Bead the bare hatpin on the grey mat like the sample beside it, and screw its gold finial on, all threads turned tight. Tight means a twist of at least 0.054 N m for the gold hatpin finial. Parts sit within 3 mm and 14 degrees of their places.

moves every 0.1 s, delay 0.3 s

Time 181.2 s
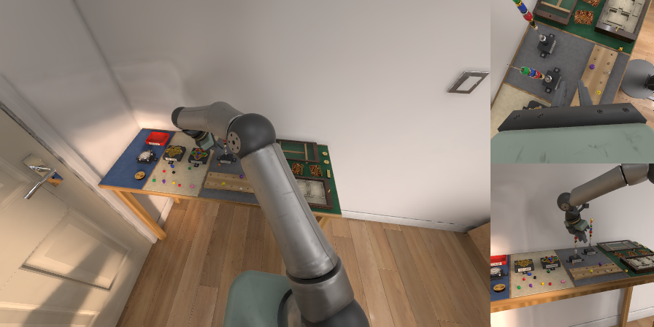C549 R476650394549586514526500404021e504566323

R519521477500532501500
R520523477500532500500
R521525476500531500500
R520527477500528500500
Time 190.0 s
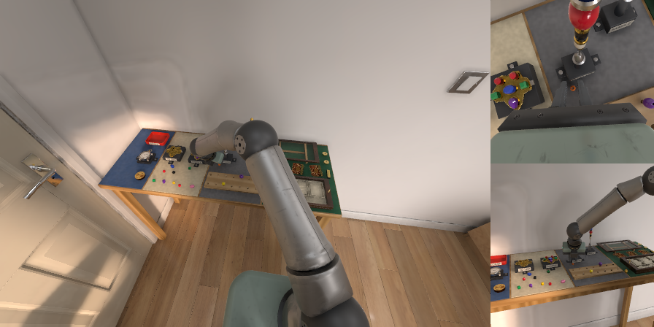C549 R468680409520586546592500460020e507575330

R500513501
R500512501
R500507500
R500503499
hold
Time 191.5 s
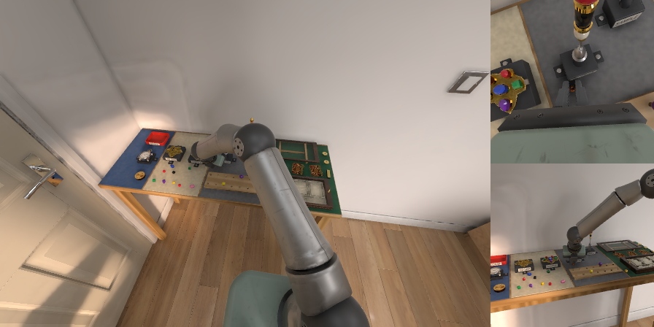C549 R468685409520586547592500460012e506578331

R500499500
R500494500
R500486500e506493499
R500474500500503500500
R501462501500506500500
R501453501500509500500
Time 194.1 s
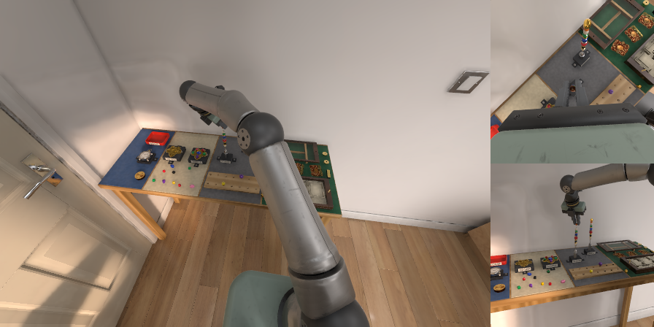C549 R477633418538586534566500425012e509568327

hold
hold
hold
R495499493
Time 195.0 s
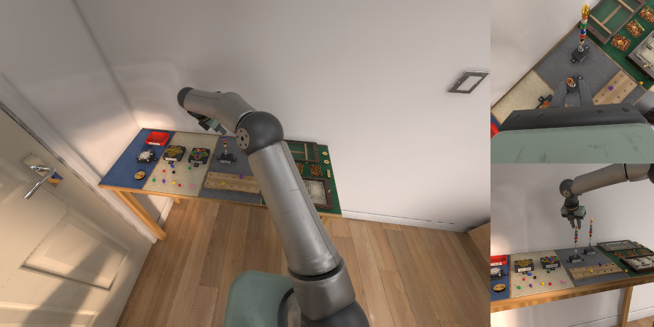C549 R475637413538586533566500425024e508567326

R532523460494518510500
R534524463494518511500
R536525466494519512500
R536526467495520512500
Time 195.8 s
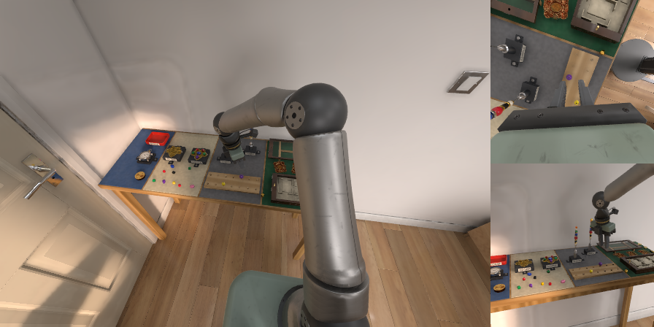C549 R499656379521598506523501403024e530548317

R529531477499513509500
R525530480500511507500
R517525486500506504500
R509517491
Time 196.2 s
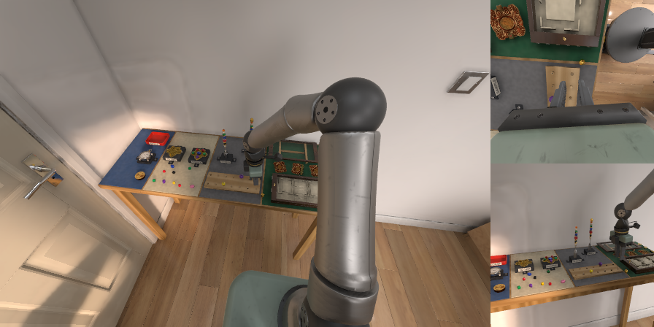C549 R514669367505600500499500400024e542544314

R504509496500501500500
hold
hold
hold
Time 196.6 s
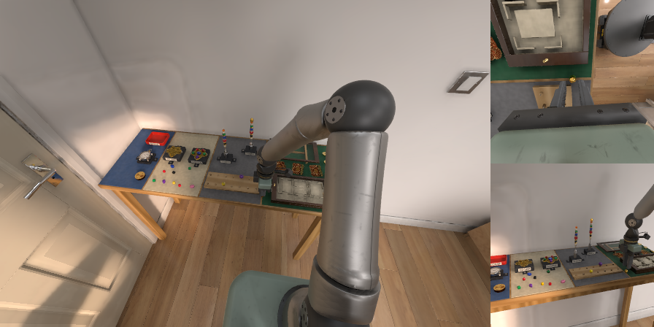C549 R520679361500600500491500400024e547546316

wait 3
R500505500
R500510500
R500513501
R500513501
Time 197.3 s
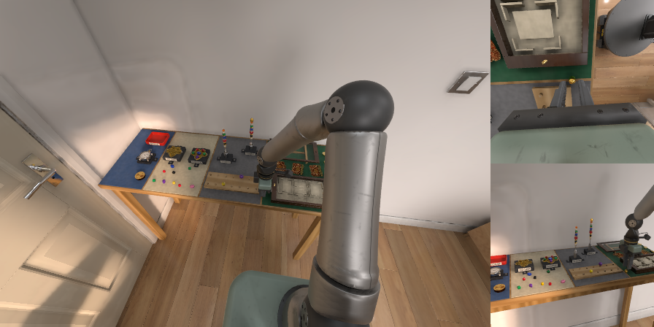C549 R520679361500600500490500400024e547546316

R500511500
R500507500
hold
hold
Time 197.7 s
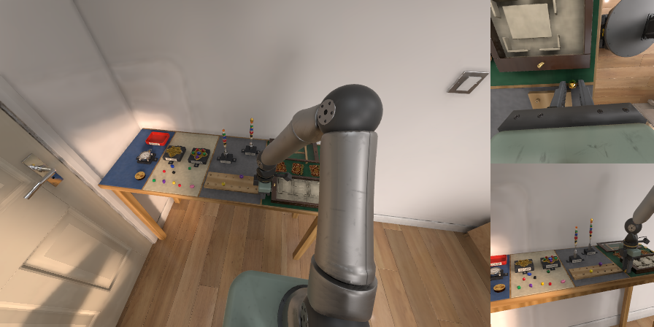C549 R520685361500600500490500400024e546550319

R500500500500500500485
hold
hold
hold
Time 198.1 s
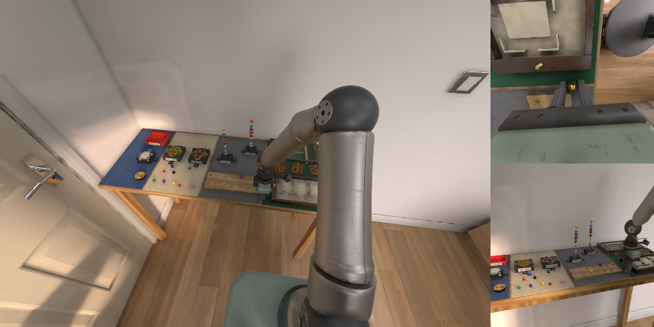C549 R520686361500600500490500400023e545551321

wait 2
R500494500
R499485501500498500500
R497473503500492500500
R495463506500486500500
R490455512500479500500
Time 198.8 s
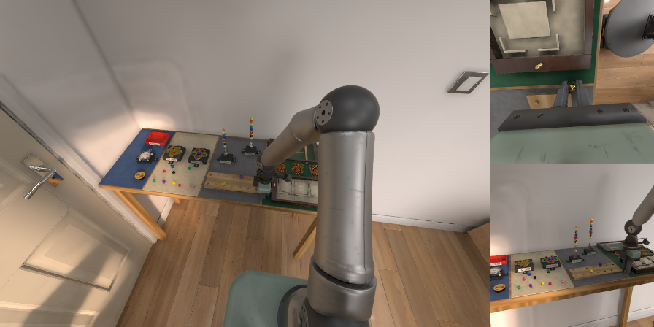C549 R520685361500600500490500400015e545550320

R486452517499473500500
R482454522499468500500
R480458526500466500500
R477462529500465500500
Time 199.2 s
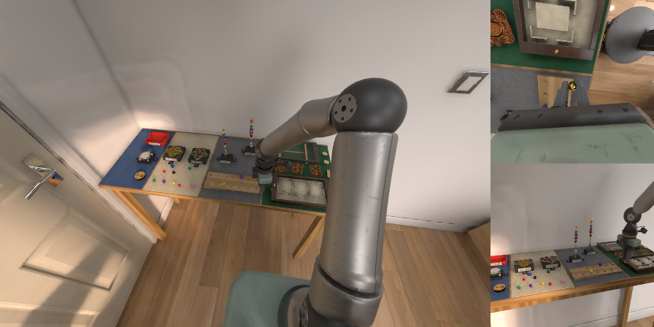C549 R518670365500600501511501401015e549544313

R475464532500464500500
R473468534500462500500
R471472535500462501500
R470476537500464501500
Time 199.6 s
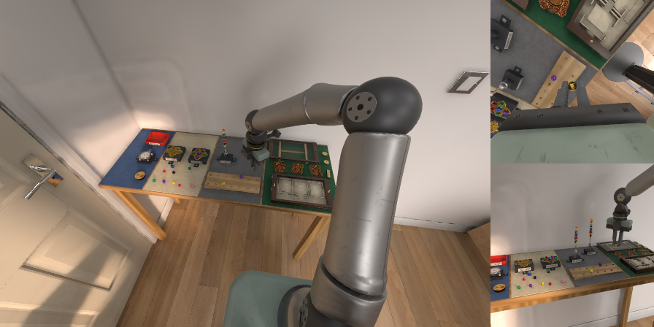C549 R509650375500600500558500419015e552544313

R469478539501465500500
R467483541501466500500
R467487541501468500500
R469493539501474500500
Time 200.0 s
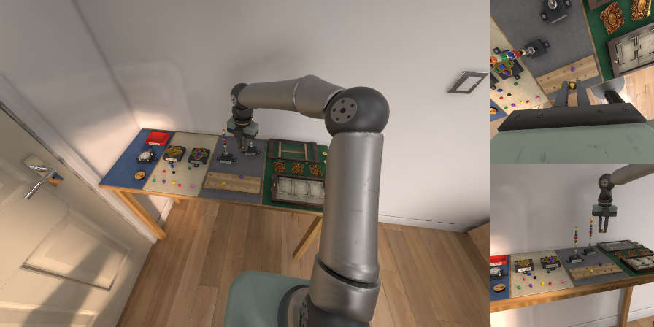C549 R498638389500600499590500457015e549553322

R472498535501480500500
R479501526501487500500
R486502517501493500500
R494501509501497500500
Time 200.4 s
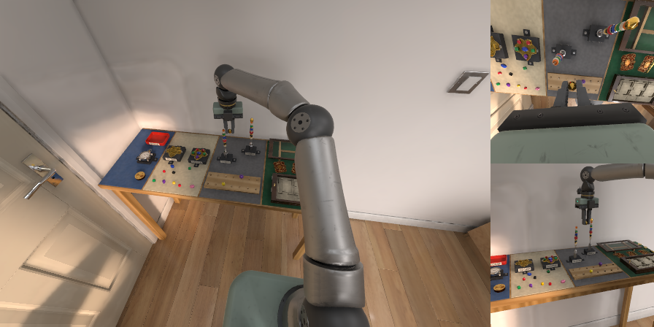C549 R482631408500600500600500509015e534570334

hold
hold
R500500500500500500500
hold
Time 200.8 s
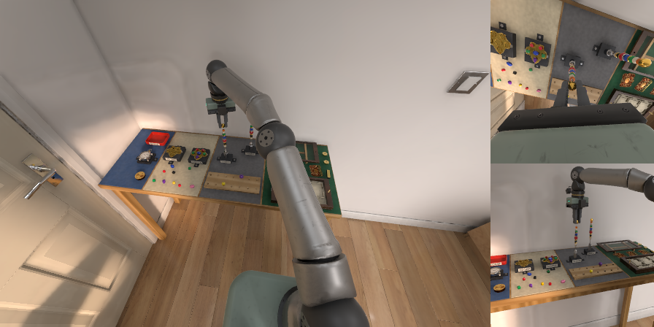C549 R476632416500600500597500522015e519583337

R500500500
hold
R500501500
R500504500
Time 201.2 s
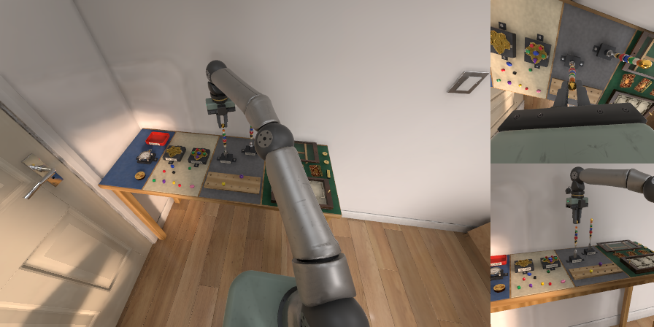C549 R476632417500600500597500523015e519583337

R500505500
R500505500
R500505500
R500504500500502500500
R500503500500512500500
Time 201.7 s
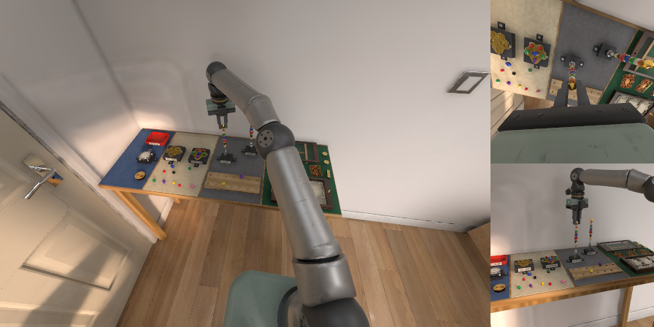C549 R476633417500600500597500523015e519583338

R500501500500526500500
R500501500499539500500
R500501500499549500500
R500501500500553500500
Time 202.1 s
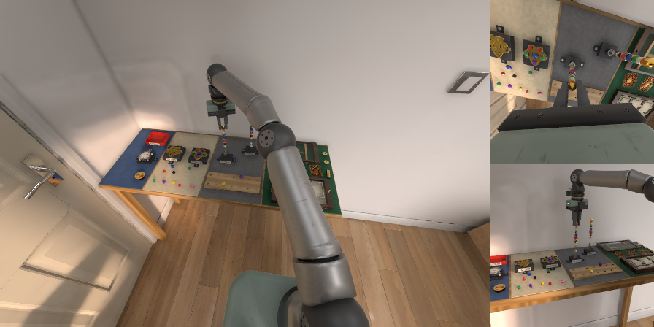C549 R476634417500600500599500515015e520583338

R500501500500554499500
R500501500500554499500
R500501500500554500500
R500501500500554500500
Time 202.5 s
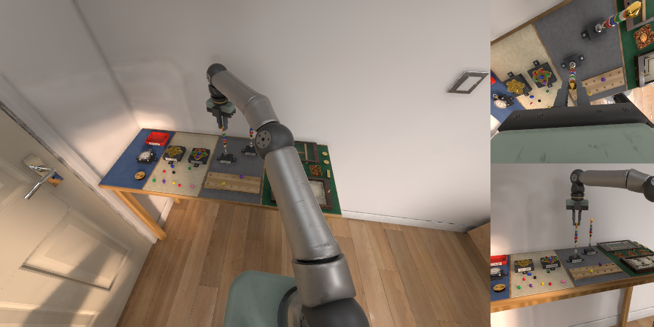C549 R476634417500600500590500457015e519582337

R500501500500554500500e501500500
R500501500500554500500
R500501499500554500500
R500501499500554500500
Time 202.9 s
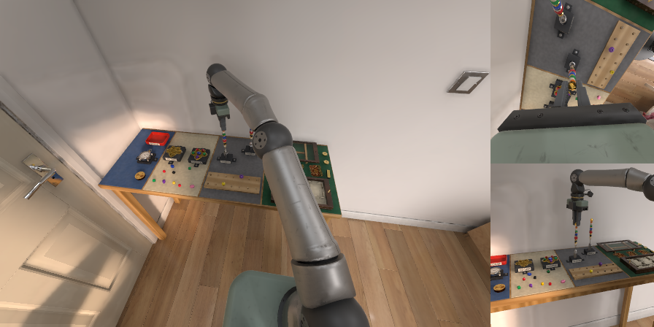C549 R476634417500600500520500402015e517582336

R500501499500554500500
R500501499499554500500
R500501499499554500500
R500501499500554500500
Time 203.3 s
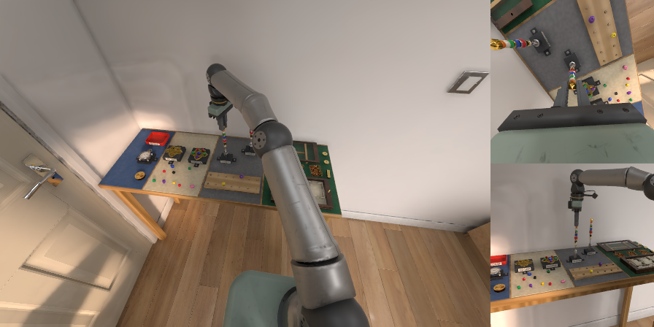C549 R476634417500600501442500419015e517581336

R500501499500554500500
R500501499499554500500
R500501499499554500500
R500501499500554500500
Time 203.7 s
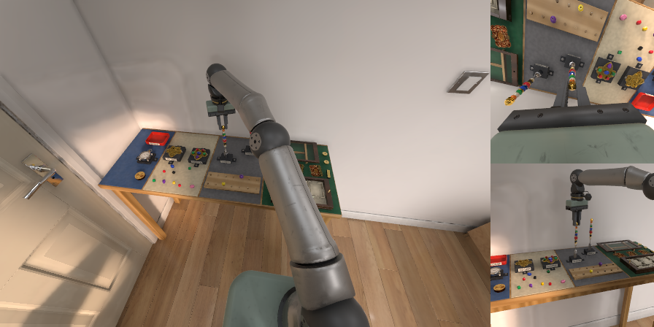C549 R476634417500600500401500488015e515580335

R500501499500554500500
R500501499500554500500
R500501499500554500500
R500501499500554500500e500500501
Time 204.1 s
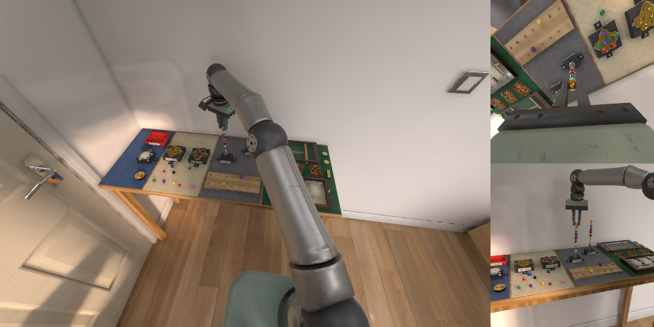C549 R476635417500600500424500564015e514580335

R500501499500554500500
R500501500500554500500
R500501500499553500500
R500501500500545500500
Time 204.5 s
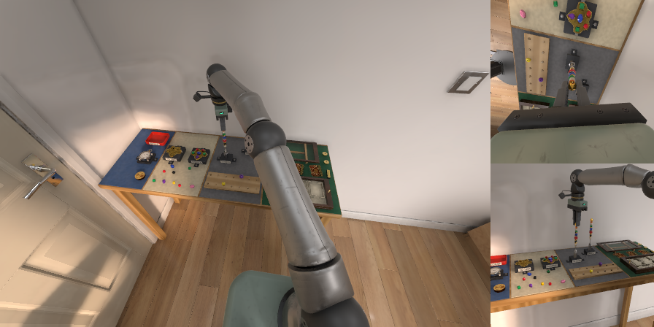C549 R476634417500600500495500600015e513579334

R500501500500535500500
R500501500500521500500
hold
hold
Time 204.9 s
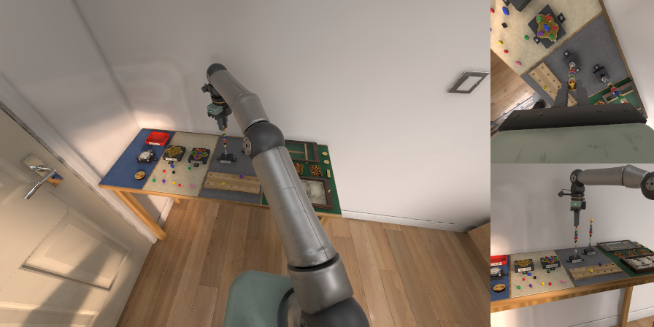C549 R476634417500600500566500575015e512579334

R500501500500500500510
R500501500500500500508
R500500500500498500500
R500499500500488500500
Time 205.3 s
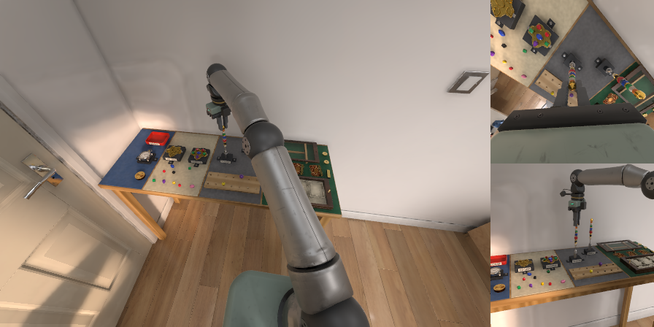C549 R476634417500600500579500561015e511579333

R500499500500475500500
R500500500500463500500
R500500500500453500500
R500500500500449500500
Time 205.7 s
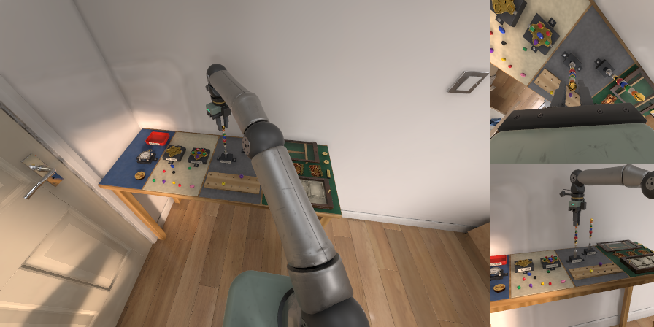C549 R476635417500600500574500567023e511579333

R500500499500449500500
R500500500500449500500
R500500500500449500500
R500500500500449500500
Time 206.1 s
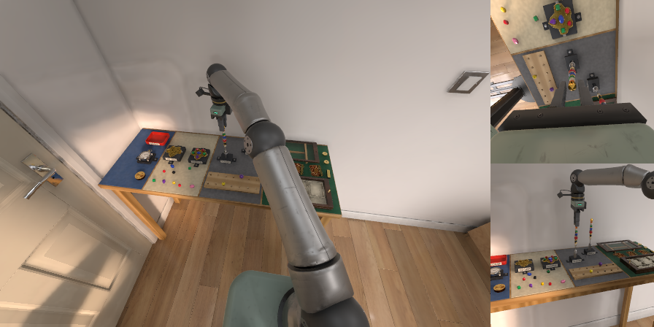C549 R476634417500600500517500599023e512579334

R500499500500449500500
R500500500500448500500
R500501500500448500500
R500500500500449500500
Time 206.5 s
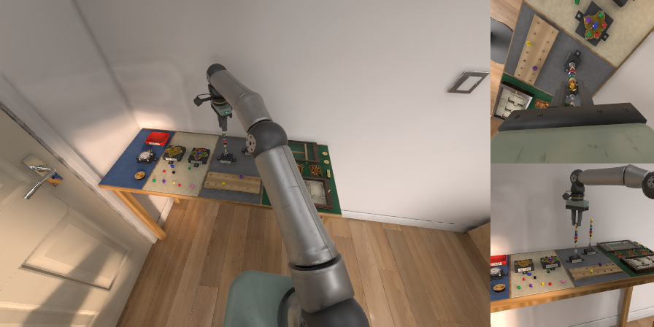C549 R476634417500600500443500582023e514579334

R500500500500449500500
R500500500500449500500
R500500500500449500500e505503503
R500500500500448500500
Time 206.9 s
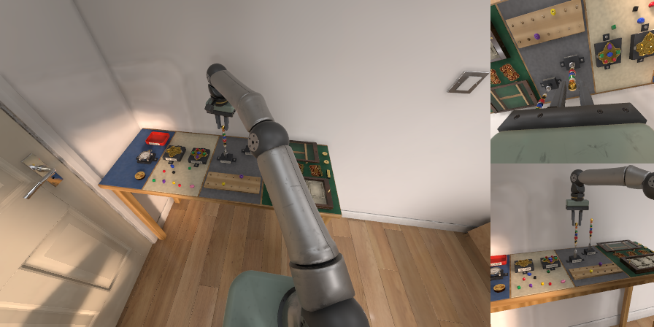C549 R476635417500600500402500518023e515580335

R501500500500448500500
R500500500500449500500
R499500500500449500500
R500500500501449500500
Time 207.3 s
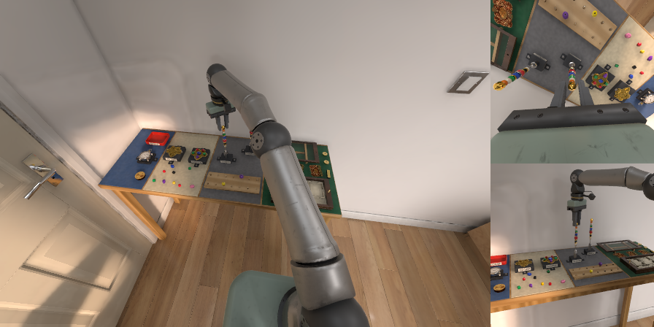C549 R476635417500600500418500443023e516581336

R500500500501449500500
R501500500500449500500
R500501500500448500500
R500500500500449500500
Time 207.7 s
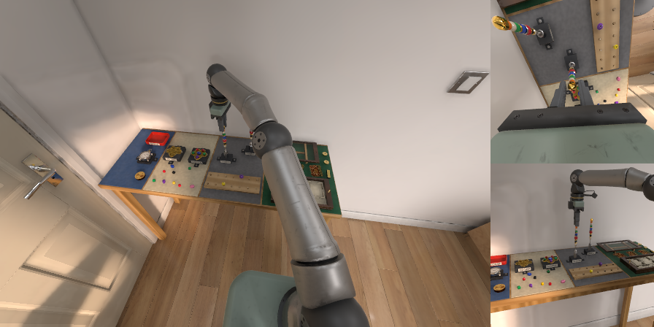C549 R476635417500600500482500402023e518581336

R499499500500449500500
R499500500500449500500
R500500500500448500500
R501500500500448500500e504503501
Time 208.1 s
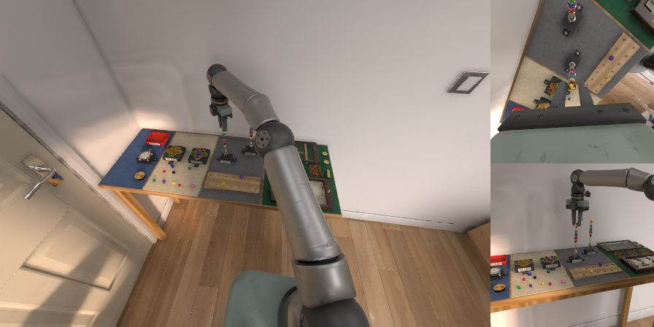C549 R476635417500600500557500418023e518582337

R500501500500450500500
R500500500500457500500
R500500500501466500500
R500500500501480500500
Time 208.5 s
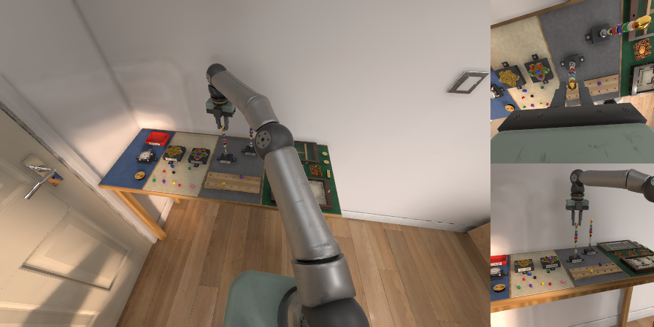C549 R476635417500600500598500482023e519583337

R500499500500493500500
R499500500
R500500500500501500485
hold
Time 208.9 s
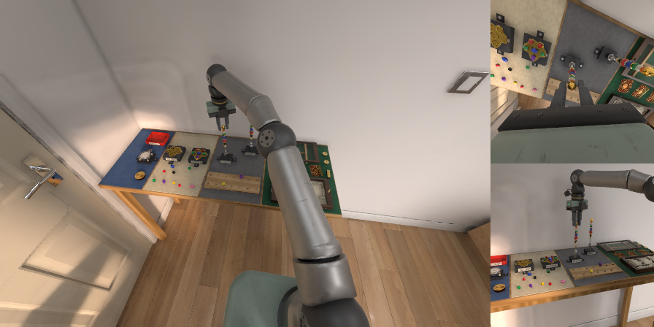C549 R476635417500600501595500532023e520583338

R500500500500500500500
hold
R500500500500501500500
R500500500500512500500
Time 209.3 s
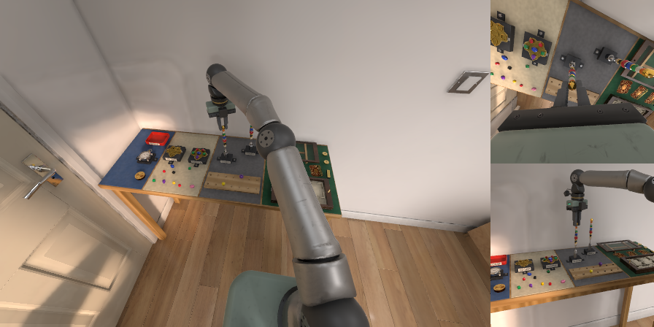C549 R476635417500600500595500533015e520583338

R500500500500525500500
R500500500500537500500
R500500500500546500500
R500500500500550500500
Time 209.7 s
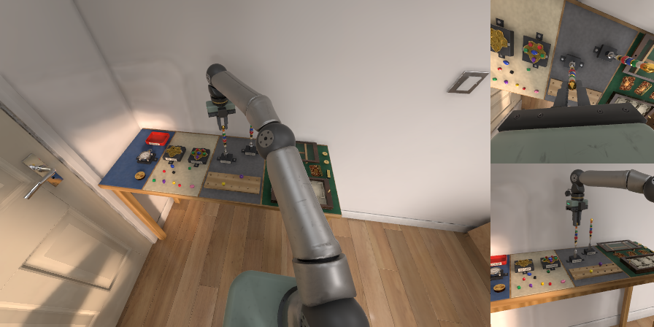C549 R476635417500600500598500520015e520583338

R500500500500552500500e501501500
R500500500500552500500
R501500500500551500500
R501500500500551500500
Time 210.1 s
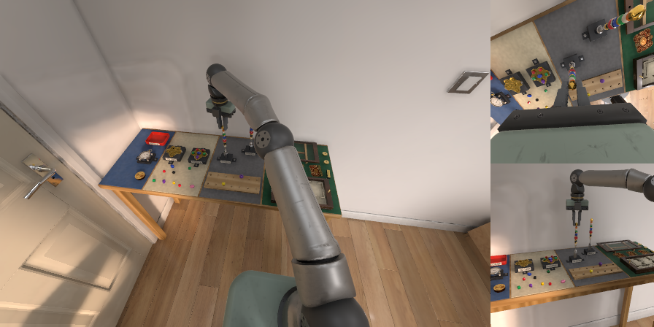C549 R476635417500600500588500453015e519582337

R501500500500551500500
R501500500500552500500
R501500500500552500500
R501500499500551500500
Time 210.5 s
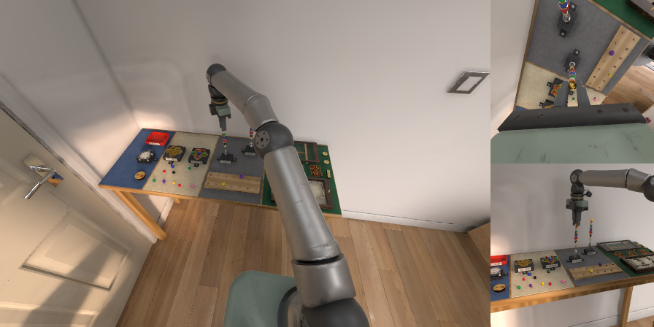C549 R476635417500600500529500404015e518582337

R501500499500551500500
R501500499499551500500
R501500499499551499500
R501500499499551499500
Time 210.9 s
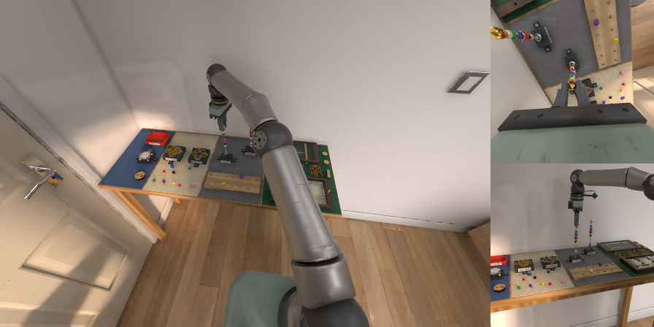C549 R476635417499600500461500408015e517581336

R501500499500552500500
R501500499500552500500
R500500499500551500500
R500500499499551500500
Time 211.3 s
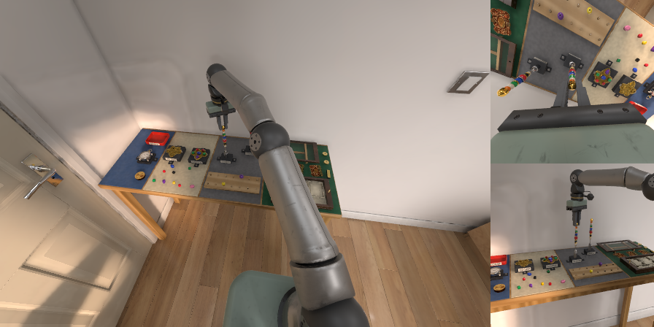C549 R476635417500600500404500471015e515581336

R500500499499551500500
R500500499500552500500e500499499
R500500499500552500500
R500500499500551500500
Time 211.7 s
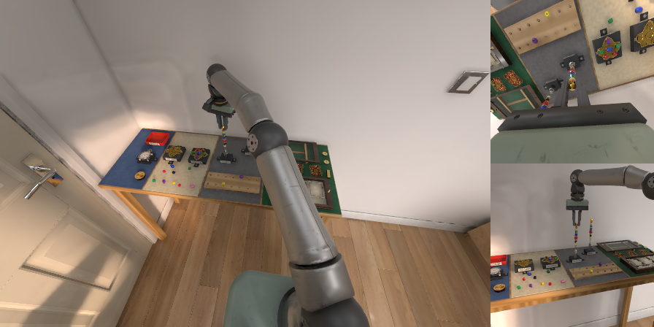C549 R476635417500600500412500547015e514580335

R499500499500551500500
R499500499500551500500
R499500499500551500500
R499500499500551500500
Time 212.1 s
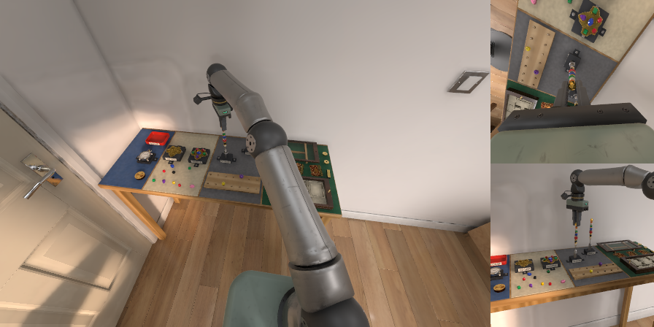C549 R476634417500600500471500596015e513579334

R499500500500550500500
R499500500500543500500
R500500500500534501500
R500500500500520500500
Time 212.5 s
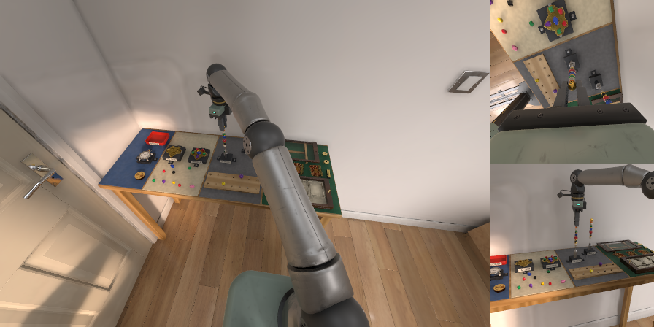C549 R476634417500600500547500588015e512579334

R500500500500507500500
hold
hold
R500500500500500500510
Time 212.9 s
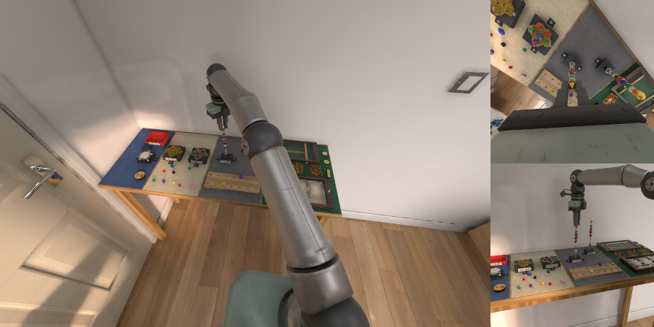C549 R476634417500600500578500562015e511579333

R500500500500500500508
hold
hold
R500500500500494500500
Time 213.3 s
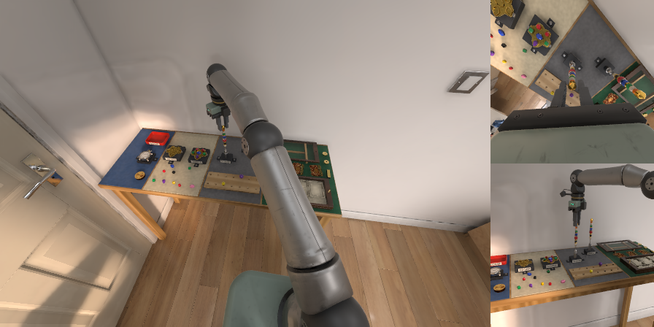C549 R476634417500600500579500561025e511579333

R500500500500482500500
R500500500500469500500
R500500500500457500500
R500500500500451500500
R500500500500449500500
